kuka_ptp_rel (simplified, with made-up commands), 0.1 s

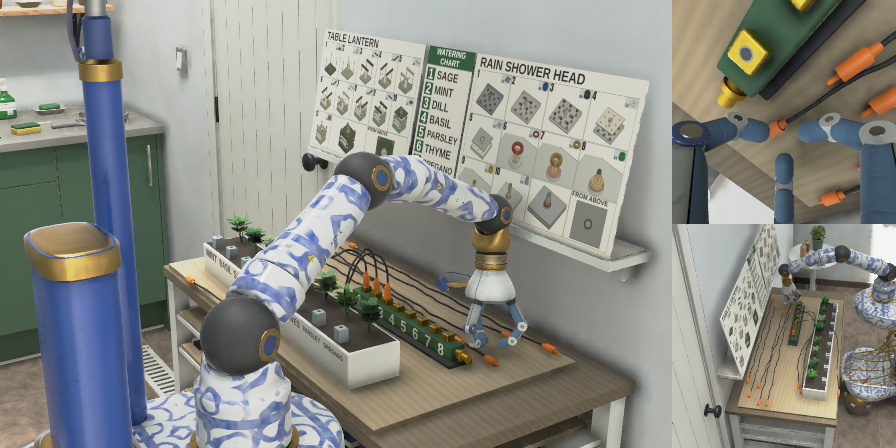R joints -24 56 -22 63 10 71 -6, 613 89 888, -12 -17 -98, 97 20 -15, 30, tips 0 -23 133, 19 11 133, -20 12 132. Torso joints 528. Base. Camera -423 -1028 1623, 50 81 -31, 85 -53 0

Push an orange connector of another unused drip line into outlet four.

PTP_REL {A1 0.23, A2 -0.18, A3 0.10, A4 0.44, A5 0.30, A6 -0.55, A7 0.04}
GRIP(29.6)
